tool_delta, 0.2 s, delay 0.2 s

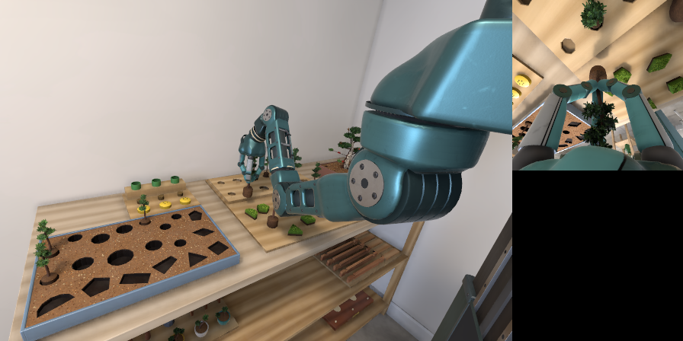R 12 359 810, -2 100 0, 80 1 -59, 2, tips 0 -9 152, 8 4 152, -10 6 152. Base. Camera 477, 4 37 93, 99 -10 0

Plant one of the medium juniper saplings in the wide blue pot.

R401476489503496474498t500508495i489494493m511494494 B500500500
